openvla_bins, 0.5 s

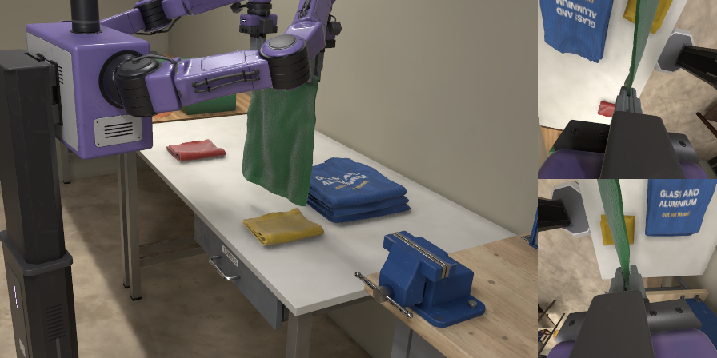R 109 -257 1515, -5 93 37, 80 -18 57, 12. L -32 -335 1690, -4 93 37, -80 19 -57, 3. Base. Camera 1546, 5 -93 -37

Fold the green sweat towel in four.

128 128 128 128 128 128 17 128 128 128 128 128 128 0 128 128 128
